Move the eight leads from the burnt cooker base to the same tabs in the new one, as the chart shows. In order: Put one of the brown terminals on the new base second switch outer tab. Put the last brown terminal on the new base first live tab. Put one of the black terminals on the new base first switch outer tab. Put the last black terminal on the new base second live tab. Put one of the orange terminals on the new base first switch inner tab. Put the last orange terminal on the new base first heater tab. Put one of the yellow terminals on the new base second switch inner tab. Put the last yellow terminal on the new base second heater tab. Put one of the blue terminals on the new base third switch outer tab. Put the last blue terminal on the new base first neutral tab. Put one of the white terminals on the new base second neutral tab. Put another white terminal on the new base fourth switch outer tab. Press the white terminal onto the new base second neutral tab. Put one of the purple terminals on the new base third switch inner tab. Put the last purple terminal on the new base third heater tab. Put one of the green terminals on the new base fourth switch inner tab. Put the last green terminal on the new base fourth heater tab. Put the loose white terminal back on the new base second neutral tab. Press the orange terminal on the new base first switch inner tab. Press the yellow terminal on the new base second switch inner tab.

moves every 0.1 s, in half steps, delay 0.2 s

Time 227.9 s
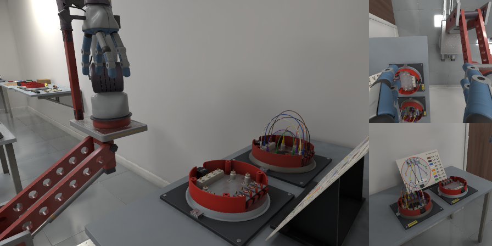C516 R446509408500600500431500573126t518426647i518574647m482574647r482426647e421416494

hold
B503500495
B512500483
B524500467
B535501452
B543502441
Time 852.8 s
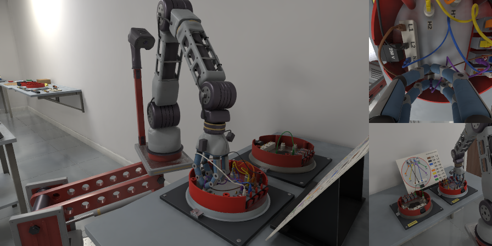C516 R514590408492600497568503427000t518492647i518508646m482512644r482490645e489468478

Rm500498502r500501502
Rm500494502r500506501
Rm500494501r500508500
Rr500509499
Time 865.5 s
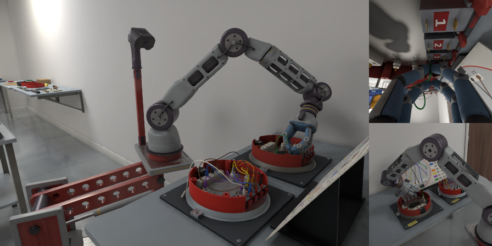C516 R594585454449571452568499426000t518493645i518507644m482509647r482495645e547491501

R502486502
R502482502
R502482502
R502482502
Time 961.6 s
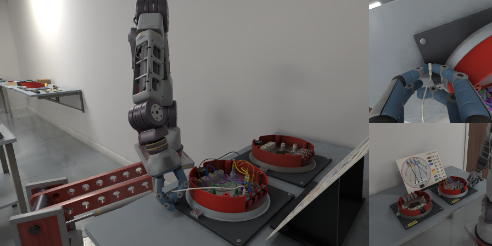C516 R490599398530594483586481547002t518491647i518509647m482483619r482475646e472469472

Rt500513494i500487493
Rt500515493i500485493
hold
hold
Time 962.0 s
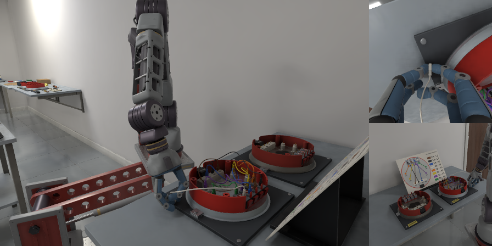C516 R490599398530594483586481547001t518492646i518509645m482483619r482475646e472469472

hold
R500490500
R500480500
R498470500500502500500
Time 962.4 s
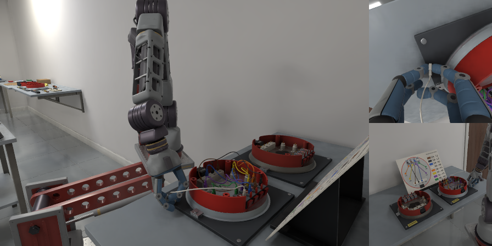C516 R490598398530594483586481547001t518493646i518509645m482483619r482475646e472469472

R498462498500506502500t500501499i500494500
R498450498501510504500t500502499i500491500
R500444498499514506500t500503498i500487499
R504446501497520509500t500506497i500484496
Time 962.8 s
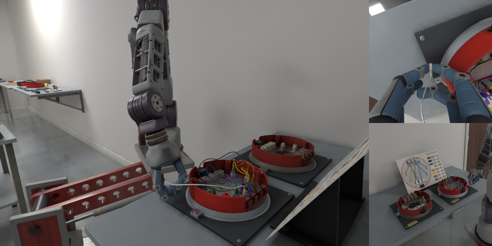C516 R489590398528594482588482544002t518492647i518510647m482483619r482475646e472466479

R507452505498524511500t500509496i500483493
R509460507496528511500t500513494i500485491
R511468506496532513500
R514472508494534513500
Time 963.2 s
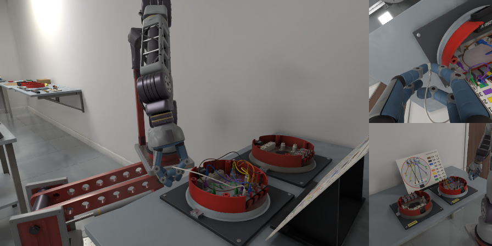C516 R490579399517595476596490528001t518490647i518506648m482483619r482475646e474462490

R514472508494534511500t500505498i500499497
R514476510492534512500t500507498i500497496
R516480511492534512500t500509497i500496495
R519486513490532510500t500511496i500491494
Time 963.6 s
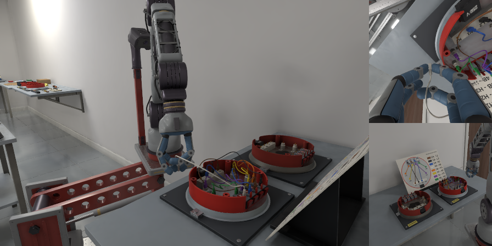C516 R493573400501595468600500503002t518492646i518510646m482483619r482475646e476461497

R519490513487532508500t500511495i500487493
R521490515487534508500i500482493
R521490515488534510500
R521492515486532511500
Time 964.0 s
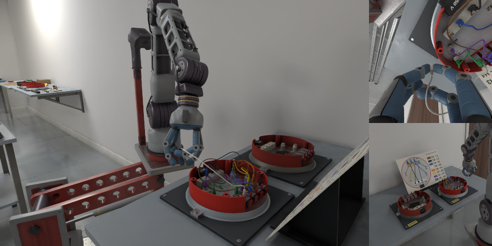C516 R496570403486591462597506479001t518494646i518511645m482483619r482475646e478460501

R521494515485532509500
R521496517485532507500
R523500518483532507500
R526504520481530507500
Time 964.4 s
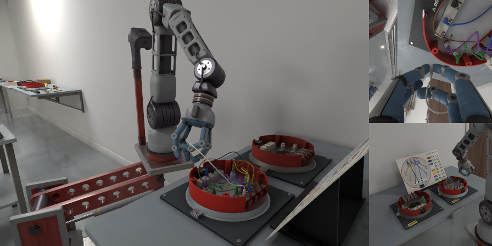C516 R501568407470585457589509455001t518494646i518510646m482483619r482475646e482460501

R528508521481528507500
R526510522481528507500
R523514518481526507500
R521522517485520505500
